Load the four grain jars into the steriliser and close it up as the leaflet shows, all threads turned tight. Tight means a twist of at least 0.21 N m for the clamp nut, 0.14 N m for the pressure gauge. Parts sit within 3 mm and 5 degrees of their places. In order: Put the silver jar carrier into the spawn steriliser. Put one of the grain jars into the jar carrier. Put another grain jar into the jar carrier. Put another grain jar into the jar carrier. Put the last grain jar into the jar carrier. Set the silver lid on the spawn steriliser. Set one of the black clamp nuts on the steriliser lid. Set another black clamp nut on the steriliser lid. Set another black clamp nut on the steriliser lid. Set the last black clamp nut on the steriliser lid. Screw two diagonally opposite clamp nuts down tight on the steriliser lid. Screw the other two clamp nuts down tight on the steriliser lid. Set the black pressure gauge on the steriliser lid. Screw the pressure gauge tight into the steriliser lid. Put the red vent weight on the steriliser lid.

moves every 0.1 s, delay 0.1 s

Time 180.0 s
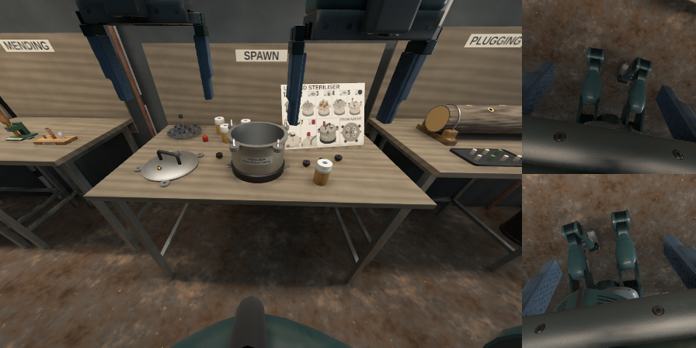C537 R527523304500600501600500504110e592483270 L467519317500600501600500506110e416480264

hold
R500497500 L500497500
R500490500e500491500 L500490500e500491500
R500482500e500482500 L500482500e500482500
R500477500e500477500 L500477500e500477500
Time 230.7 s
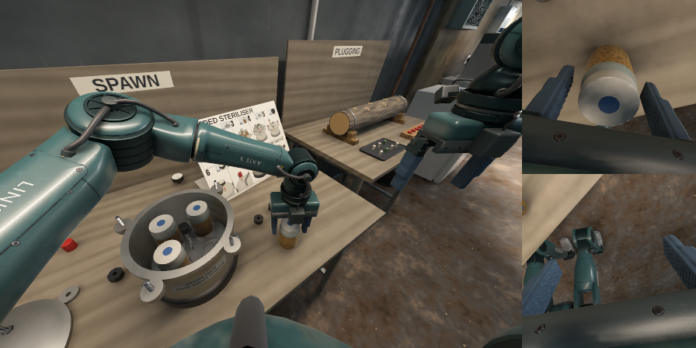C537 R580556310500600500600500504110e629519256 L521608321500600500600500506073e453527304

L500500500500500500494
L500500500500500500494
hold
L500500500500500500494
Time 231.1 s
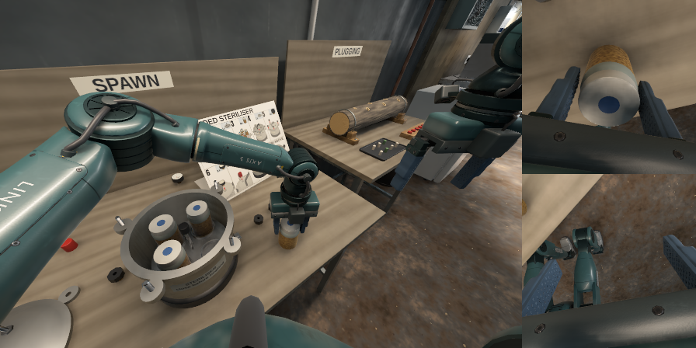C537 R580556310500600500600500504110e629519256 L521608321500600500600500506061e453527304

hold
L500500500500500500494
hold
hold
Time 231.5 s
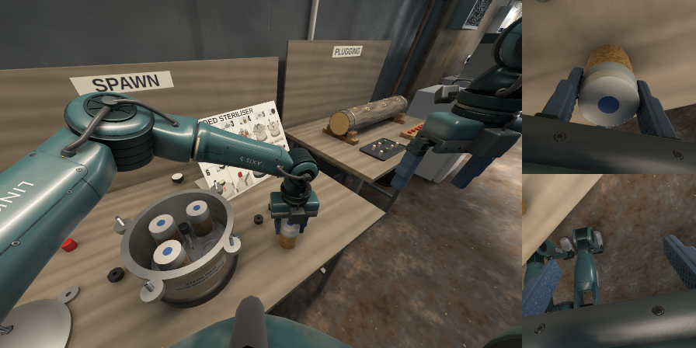C537 R580556310500600500600500504110e629519256 L521608321500600500600500506055e453527304

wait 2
L500485500500497500500
L499468500500493500500
L496451499500486500500
L492443497500480500500e489465489
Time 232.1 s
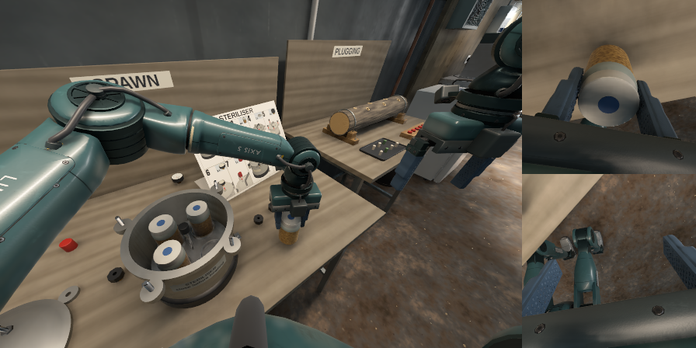C537 R580556310500600500600500504110e629519256 L520599321500600500599500513054e452523303

L484441495500476500500e482462486
L476445492500475500500e475463484
L465453489500475500500
L457460486500476501500
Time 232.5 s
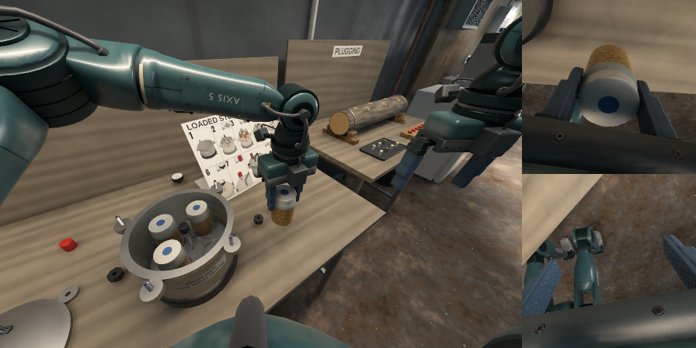C537 R580556310500600500600500504110e629519256 L513575319500600501589499546054e444508297

L451465484500477501500
L450466483500477500500
L449467483500477500500e453482470
L449471483499476501500e455485467
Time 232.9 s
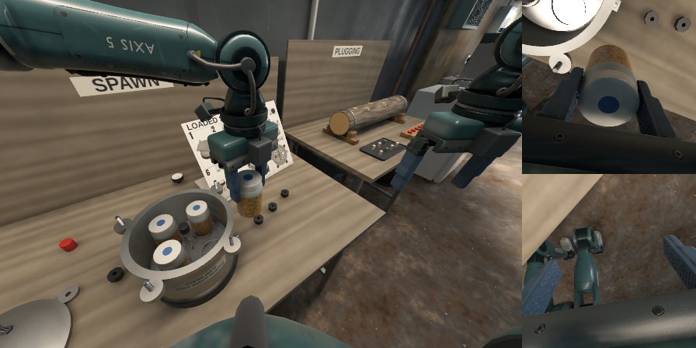C537 R580556310500600500600500504110e629519256 L492560312500600501568499573054e425498288

L451489484499471501500e459492469
L455509486500467501500e463499474
L471529491500473500500e477505488
L488539497500482500500e492507501
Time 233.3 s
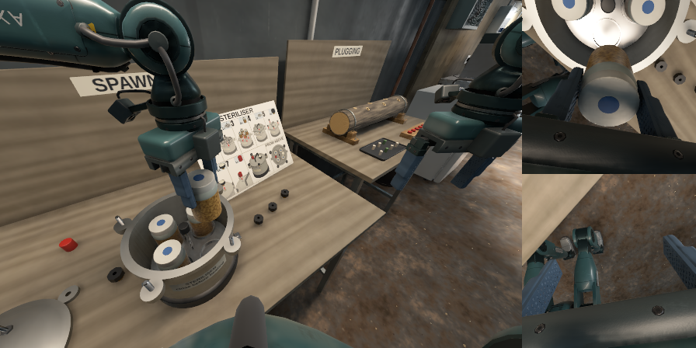C537 R580556310500600500600500504110e629519256 L473559305500600501532499595054e407494275

L498541500500491500500e501509510
L500538500500497500500e503510512
L500535500e503510512
L500531500
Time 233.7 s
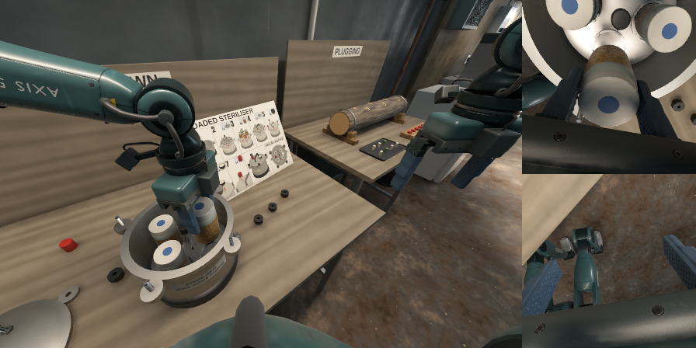C537 R580556310500600500600500504110e629519256 L472576305500600500520500598054e405498278

L500519500
hold
hold
hold
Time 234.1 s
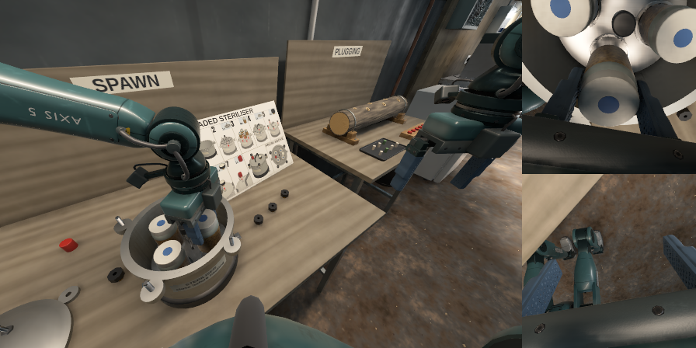C537 R580556310500600500600500504110e629519256 L472583305500600500520500598054e406501281

hold
L500510501
L500520501
L500520500
L501513500
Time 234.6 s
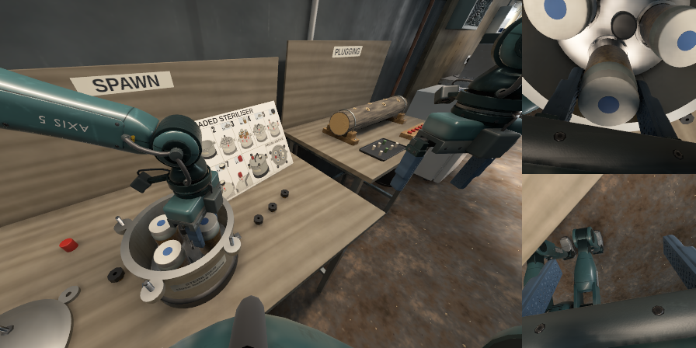C537 R580556310500600500600500504110e629519256 L472587305500600500521500598054e407502282

L500510500
L500510500
L500511500
L500511500
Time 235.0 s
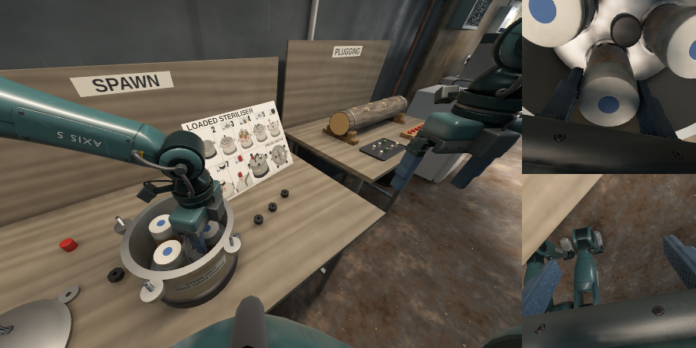C537 R580556310500600500600500504110e629519256 L472592305500600500520500598054e407505285

L500507499
hold
hold
hold
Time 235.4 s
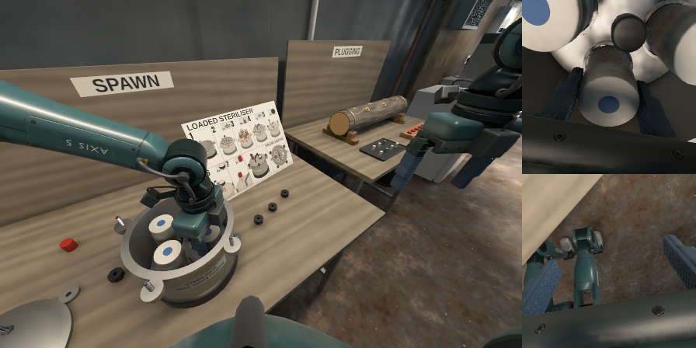C537 R580556310500600500600500504110e629519256 L472595305500600500521500598054e408506286

L500502500500500500513
hold
hold
R500500500
hold
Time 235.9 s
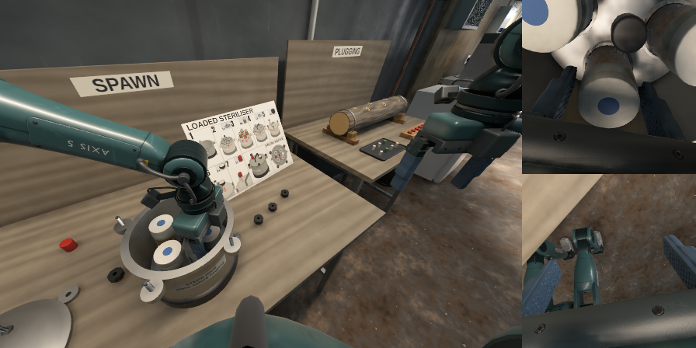C537 R580557310500600500600500504110e629519256 L472596305500600500521500598067e408506286

hold
L500485500e499491493
L499469500e496486487
L498456500500500500497e492484482
L493453501499501500494e488486480
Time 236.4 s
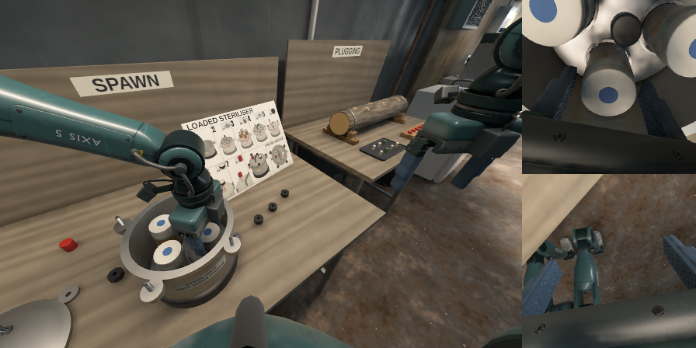C537 R580557310500600500600500504110e629519256 L472589305500600500520500598067e407503283

L476458504
L459468507500501500500
L455479507
L463487505
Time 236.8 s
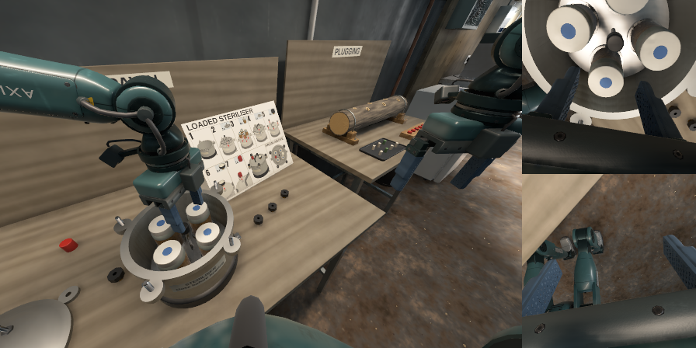C537 R580557310500600500600500504110e629519256 L462572307500600500522500598061e397500273

L479494503
L493498502500501501497
L499500501500501501497
hold
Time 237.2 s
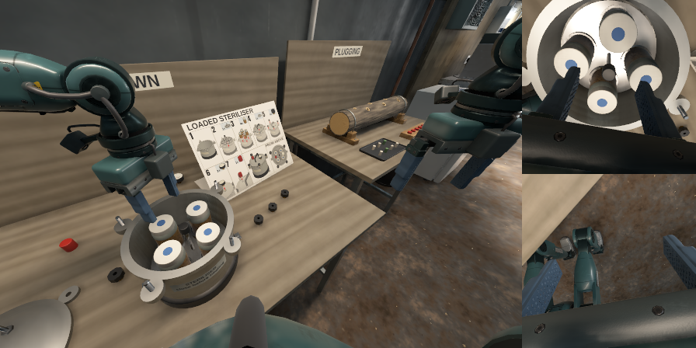C537 R580556310500600500600500504110e629519256 L452568308500600500522500598058e390503267

hold
hold
B499500504
B499500514
B499500528
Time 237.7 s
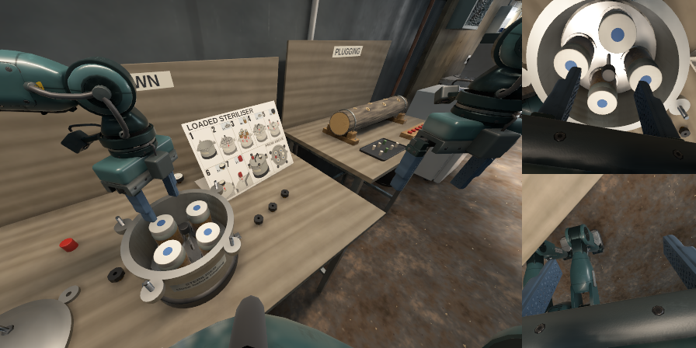C537 R580557310500600500600500504110e629519256 L452569308499600500523500597058e390503267

B499500542
B499501555
B499501565
B498501571
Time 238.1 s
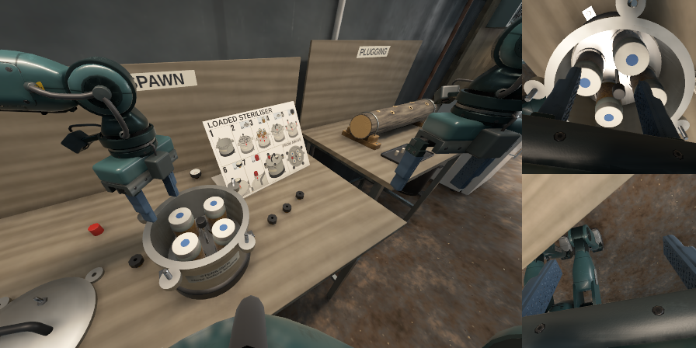C537 R580557310500600500600500504110e629519256 L452569308499600500523500597058e390503267

B498500574
L501500499 B498500574
B498501571
B498501564
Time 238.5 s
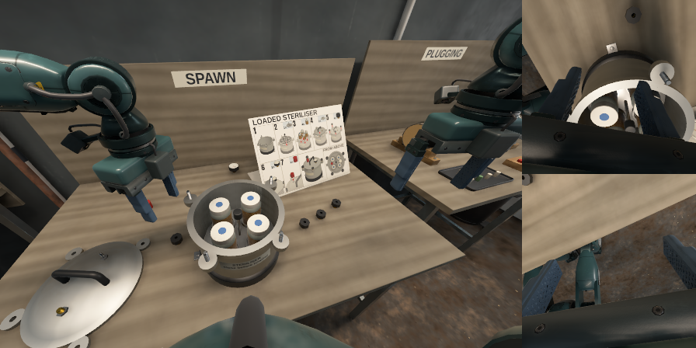C537 R580556310500600500600500504110e629519256 L452569308500600500523500597058e390503267

B499501556
B499500544
B499500530
B500500514
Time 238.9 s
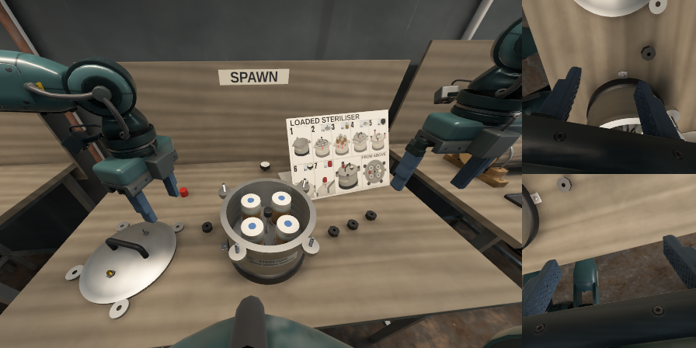C537 R580556310500600499600500504110e629519256 L452569308500600500523500597058e390503267

hold
hold
hold
hold
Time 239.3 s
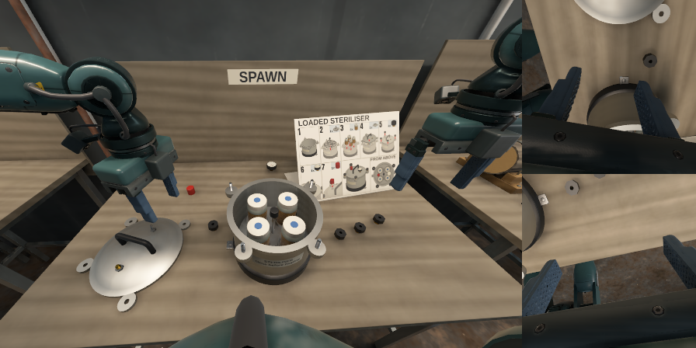C537 R580557310500600500600500504110e629519256 L452569308500600500523500597058e390503267

hold
L487507502
L472515504500501500494
L458522506
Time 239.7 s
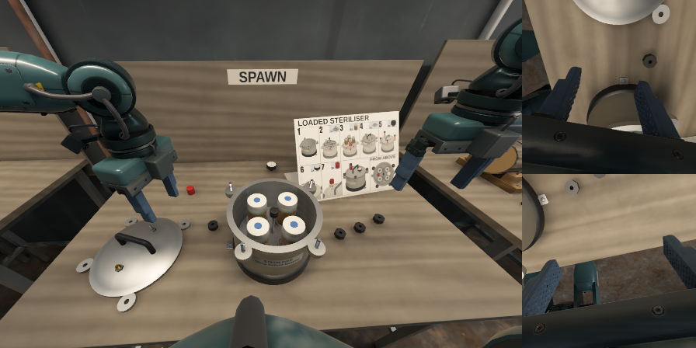C537 R580557310500600500600500504110e629519256 L450570308499600500523500597058e389504267

L451526507500501499494e471535481
L447528508500501500496
L448528508500502500493
L455524507
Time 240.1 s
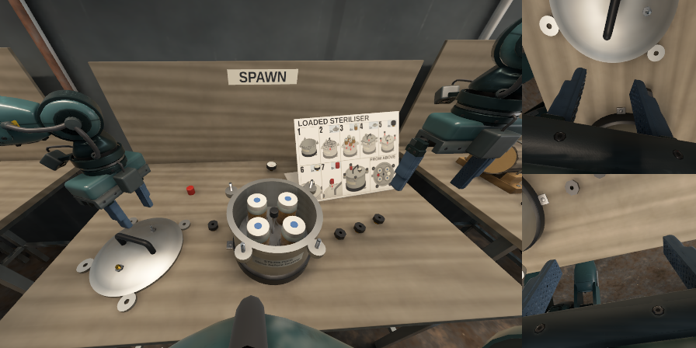C537 R580557310500600500600500504110e629519256 L431580311500600500524500597048e378518259

L465518505e488525486
L480510503e493515492
hold
hold
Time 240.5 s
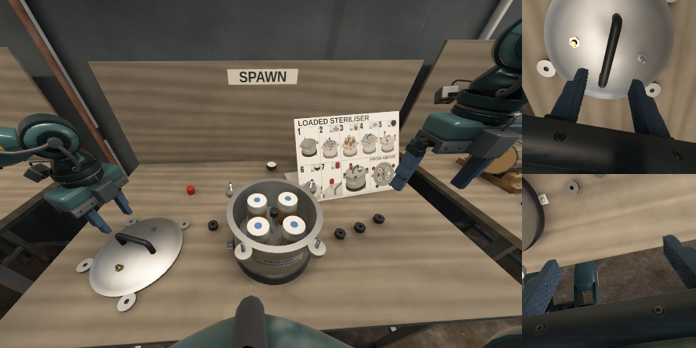C537 R580557310500600500600500504110e629519256 L416588313501600500526500597045e372527252

hold
hold
hold
hold
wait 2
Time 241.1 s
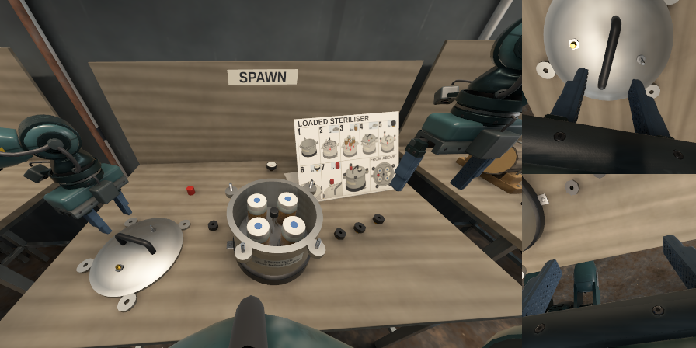C537 R580557310500600500600500504110e629519256 L416588313500600500526500597045e372527252

L500512500
L500525500
L500531500e499513504
L501531500e499513504
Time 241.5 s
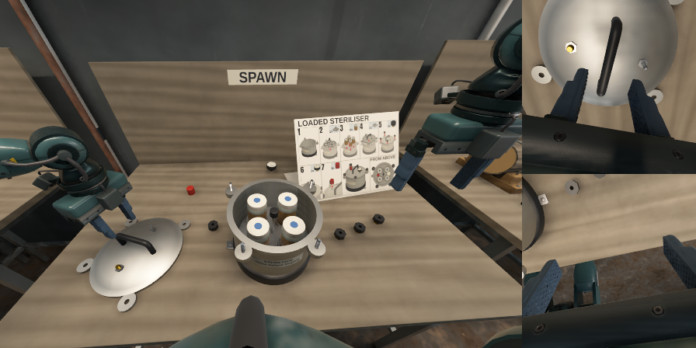C537 R580557310500600500600500504110e629519256 L416595313500600500526500597045e372528253

L501528500
L500524500500500500497
L500522500
L500521500
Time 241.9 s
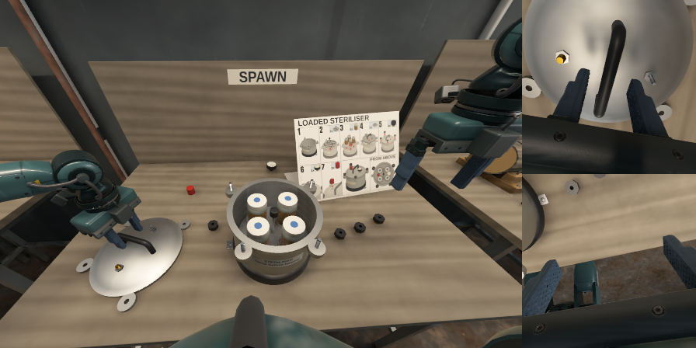C537 R580556310500600500600500504110e629519256 L416606313500600500526500597042e372532255

L500513500
hold
hold
hold
hold
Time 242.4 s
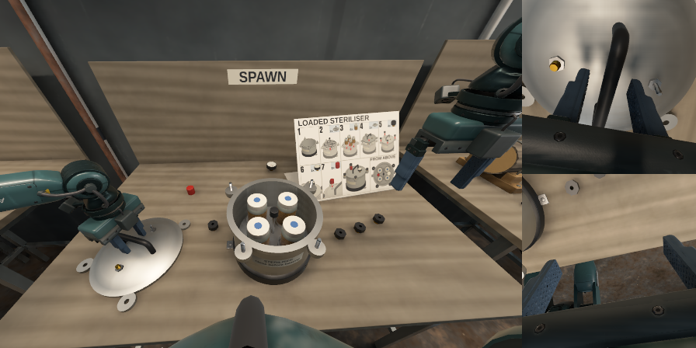C537 R580556310500600500600500504110e629519256 L416610313500600500526500597042e372534256

L500500500500500500460
L500500500500500500460
L500500500500500500463
hold
hold
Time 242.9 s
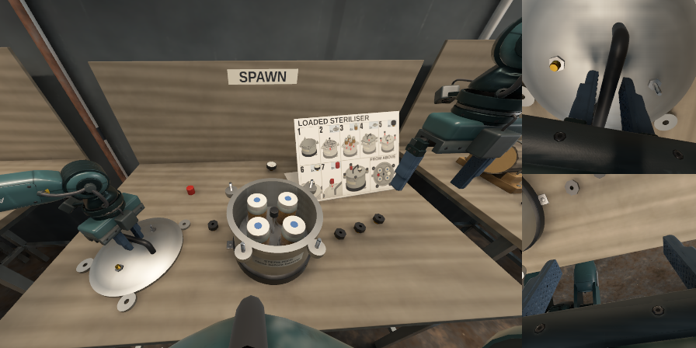C537 R580556310500600500600500504110e629519256 L416610313500600500526500597020e372534256

L500500501
hold
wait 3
L500486501501498500500
L500471501501494500500
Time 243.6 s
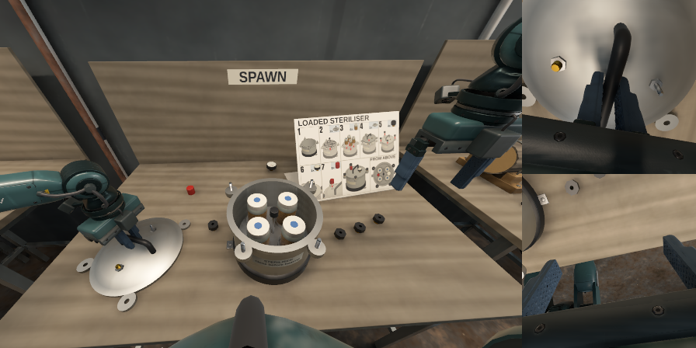C537 R580556310500600500600500504110e629519256 L416610313500600499525501597014e372534256

L501453502501488500500
L503439500501484500500
L504436500501481500500e501482494
L507439500501480500500e504479499
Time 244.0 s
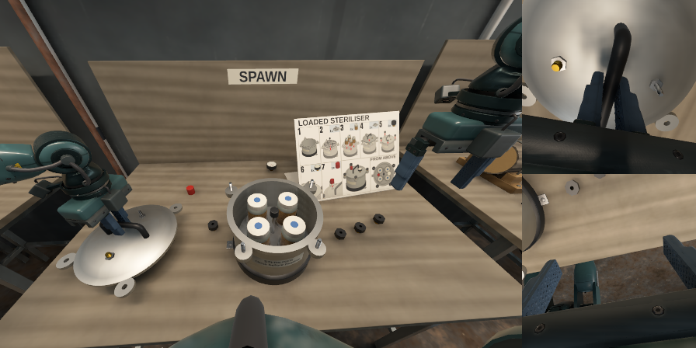C537 R580556310500600500600500504110e629519256 L416592313500600500507500600014e372531253

L512443501500478500500
L517445501500477500500
L524448502501476500500
L531454502501476500500
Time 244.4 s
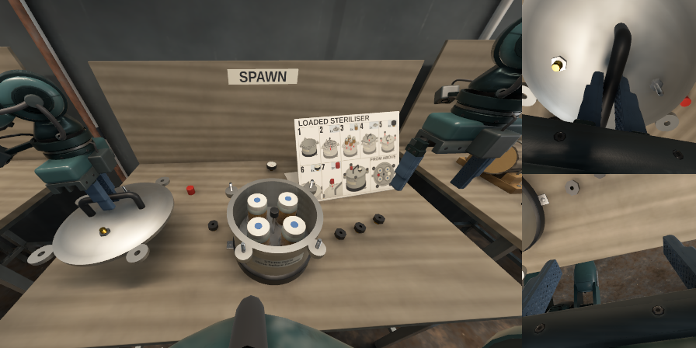C537 R580556310500600500600500504110e629519256 L422570313500600499473501596014e374523254

L540464503501476500500e521470519
L547474503500477500500e526469522
L552483503500479500500e529472525
L553489503501481500500e532475526
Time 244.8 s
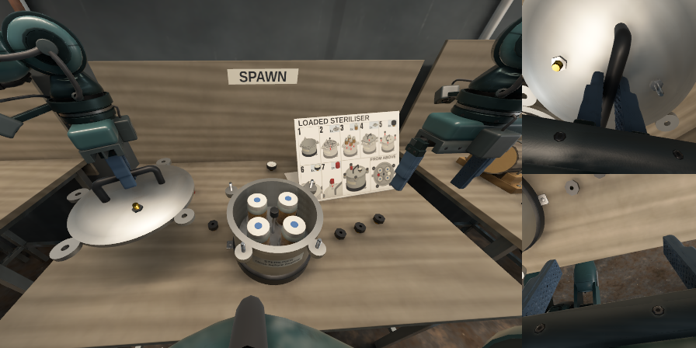C537 R580556310500600500600500504110e629519256 L439558314500600499441501581014e383511262

L553493503501482500500e534477525
L552493504500482500500e537479524
L553492504500482500500e541480522
L554492504500481500500e543481520
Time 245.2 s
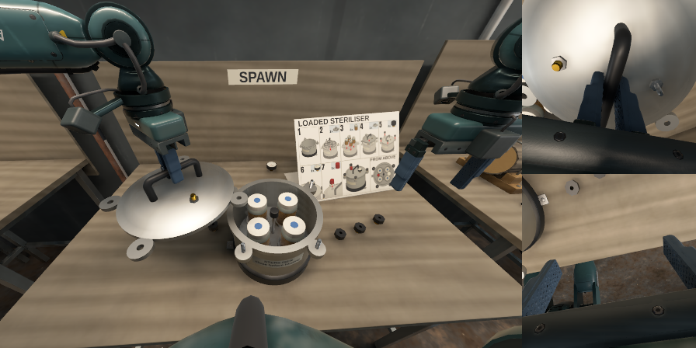C537 R580557310500600500600500504110e629519256 L461556316500600500421500562014e397502273

L554492503501481500500e544483517
L553492503501481499500e545485515
L553493503501481499500e547487513
L553494504500481500500e549490511
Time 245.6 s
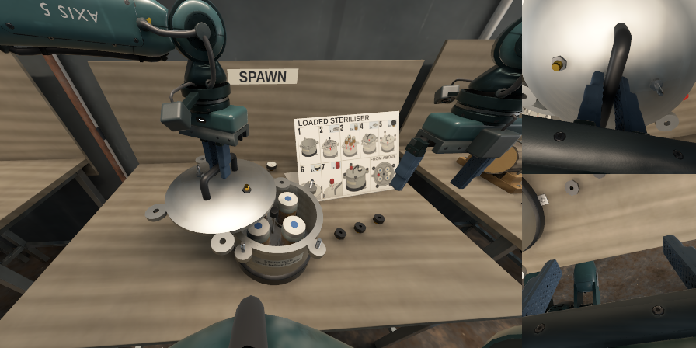C537 R580556310500600500600500504110e629519256 L484555318500600500407500537014e416495281

L552500504500480500500e550494509
L548506503500478500500e547498508
L536514503501479500500e535501506
L521519502501483499500e522503505
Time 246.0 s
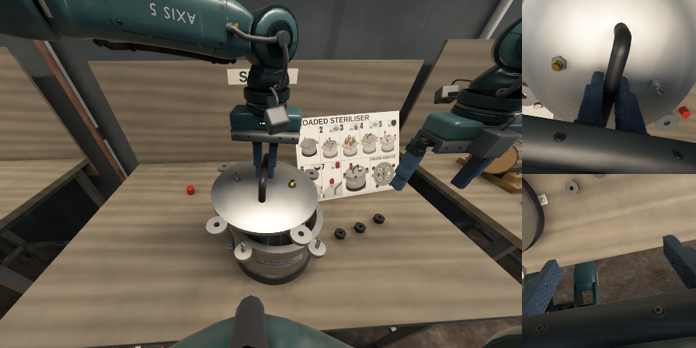C537 R580557310500600500600500504110e629519256 L505558319500600500400500507014e436492286

L508513502500490499500e510503503
L501502501500497500500e503501501
Le500499499
hold
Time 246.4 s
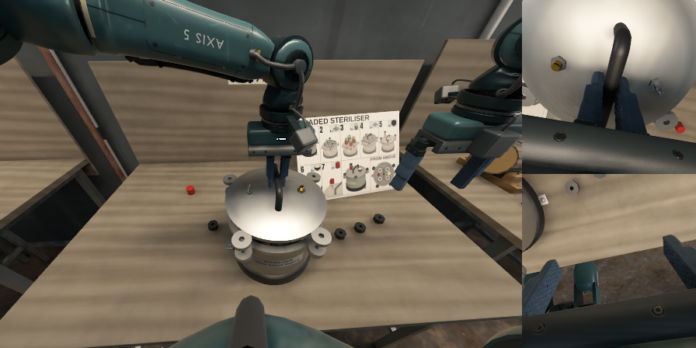C537 R580556310500600500600500504110e629519256 L509563320500600500400500495014e443493287

hold
hold
L498495499
hold
hold
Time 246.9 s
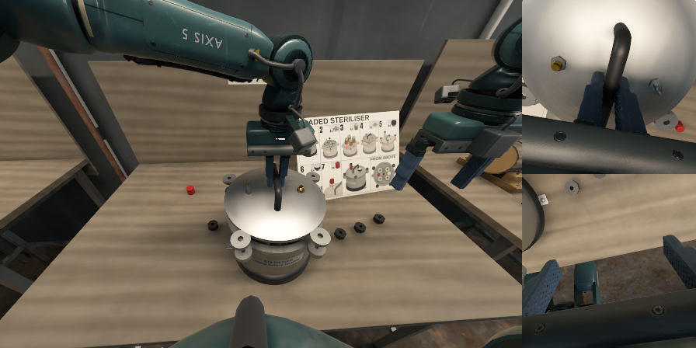C537 R580556310500600500600500504110e629519256 L509563319500600501400500495014e442493287

hold
L501498500500499499500
L501501501
L501504500
L500505500
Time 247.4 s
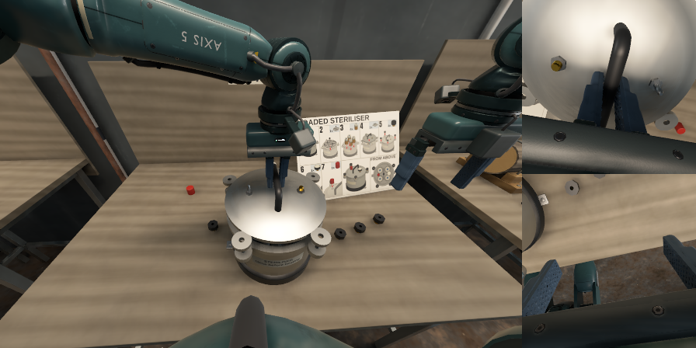C537 R580556310500600500600500504110e629519256 L509564320501600501400501494014e442494288

L500506499
L500507499
L500508499
L500507499
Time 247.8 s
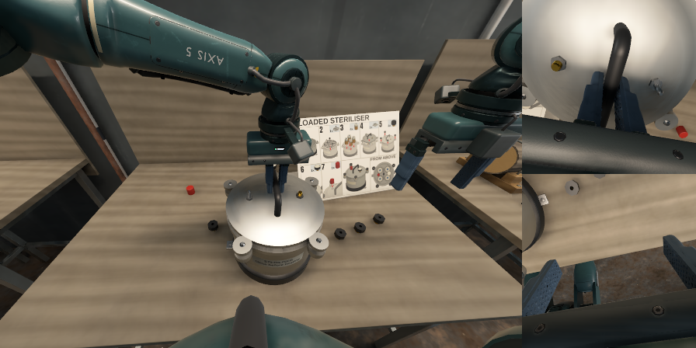C537 R580556310500600500600500504110e629519256 L509569320501600501400501494014e443495289

L500502499
hold
hold
L500502499500500500522
hold
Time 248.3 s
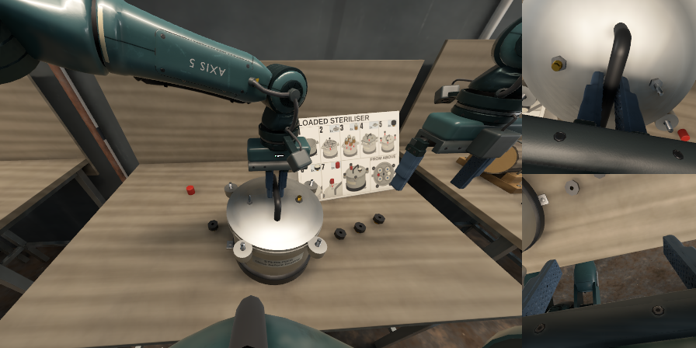C537 R580556310500600500600500504110e629519256 L509571320501600501400501494014e443496290

hold
hold
hold
hold
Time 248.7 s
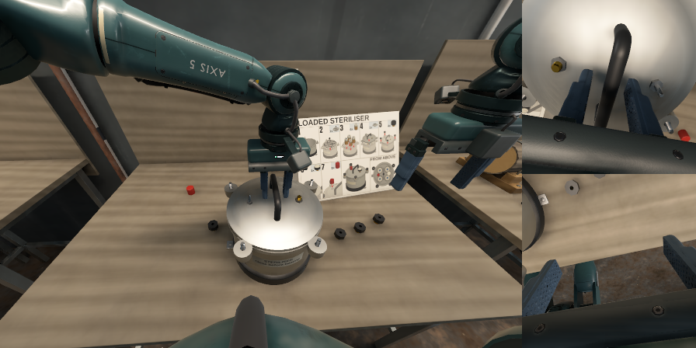C537 R580556310500600500600500504110e629519256 L509572320501600501400501494036e443496290

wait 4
L501500500
hold
hold
hold
R494513504500502500492 L500487500
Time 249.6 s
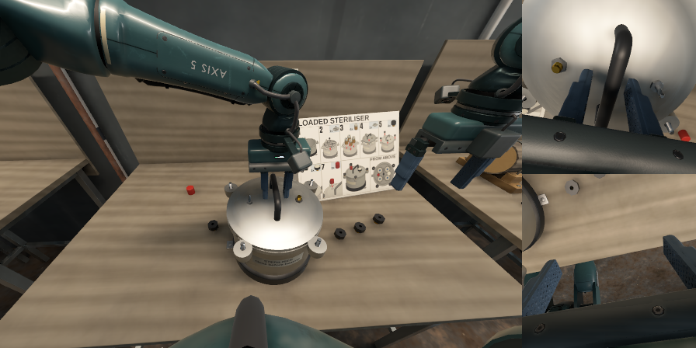C537 R580556310500600500600500504110e629519256 L509572320501600501400501494036e443496290

R488528509500504500479 L499473501499498500503
R484542513500506500500 L494463502497487497500
R481549515500508500480 L487464503493474495506
R478552515500508500500e492510526 L472479507490465494500e473494492
